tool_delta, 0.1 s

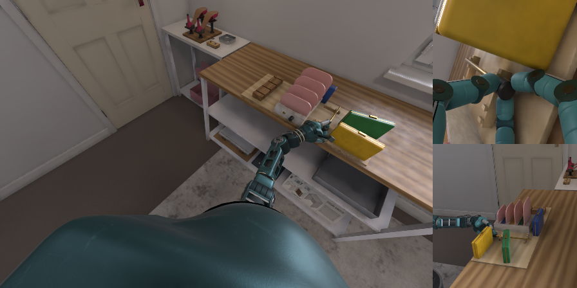R 493 562 464, 87 32 38, -30 95 -11, 15, tips 0 -15 151, 14 8 151, -14 8 151. Base. Camera 1355, 0 83 56, 100 0 0

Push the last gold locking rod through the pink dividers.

R499492498507499502485t500517490i476486484m524486483 B500500500
